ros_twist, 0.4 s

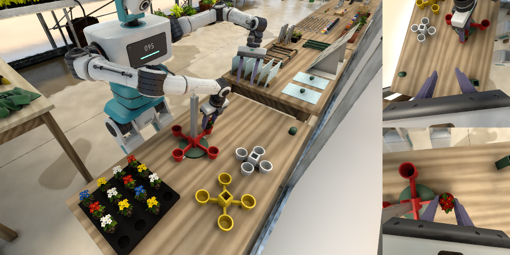R 391 113 78, -24 6 -97, 26 97 0, 46. L 442 343 240, 11 -32 -94, -94 -34 0, 58. Base. Camera 787 -501 749, -46 56 -69, 77 64 0

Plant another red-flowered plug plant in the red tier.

right_twist: {linear: {x: 0.000, y: 0.000, z: 0.014}, angular: {x: 0.00, y: 0.00, z: 0.00}}
right_gripper: {position: 0.053}
left_twist: {linear: {x: 0.000, y: 0.000, z: 0.000}, angular: {x: 0.00, y: 0.00, z: 0.00}}
left_gripper: {position: 0.058}
cmd_vel: {linear: {x: 0.000, y: 0.000}, angular: {z: 0.000}}
